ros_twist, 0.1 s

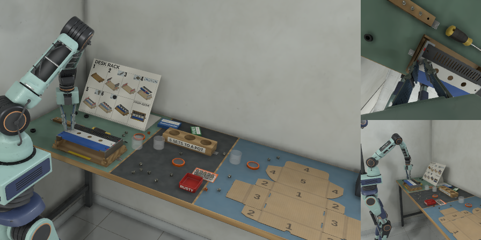R 473 125 89, 0 0 -100, 68 -74 0, 17. Base. Camera -780 -921 962, 83 33 -45, 41 -91 9

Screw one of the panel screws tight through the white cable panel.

twist: {linear: {x: 0.000, y: 0.000, z: 0.000}, angular: {x: 0.00, y: 0.00, z: 0.00}}
gripper: {position: 0.017}
cmd_vel: {linear: {x: 0.000, y: 0.000}, angular: {z: 0.00}}
